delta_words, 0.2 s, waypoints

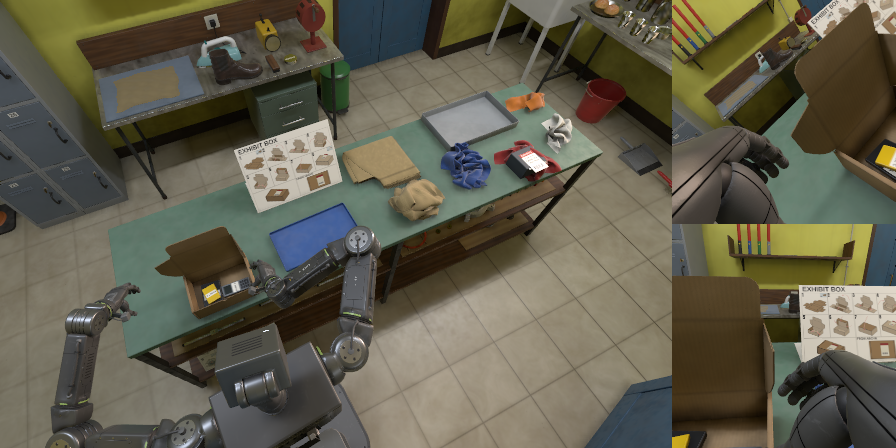R -309 1168 517, -66 75 8, -1 -12 99, 50, tips 13 8 105, 18 71 106, 3 71 105, -11 72 102, -23 70 93. L -648 1092 397, 11 99 10, 18 8 -98, 59, tips 13 -3 104, 18 -75 105, 3 -75 105, -10 -76 102, -23 -77 91. Base. Camera 2177, -1 85 53, 100 1 0

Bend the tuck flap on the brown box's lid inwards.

R left 4 up 4 away 18 cw 5 tipleft 7 close 3t500502500i500499500m500500500r500500500l499504499 L left 8 up 42 away 105 ccw 8 tipright 2 close 1t500500500i500501500m500501500r500500500l500500500 B500500500
